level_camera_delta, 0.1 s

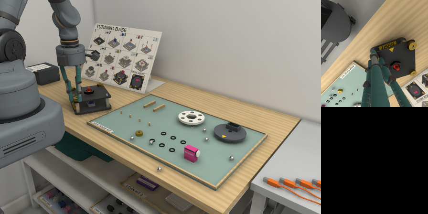R -323 443 1008, 0 100 0, -74 0 67, 24. Camera 1319, 0 43 90, 100 -1 0

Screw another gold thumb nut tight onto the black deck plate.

R499500500500555500495
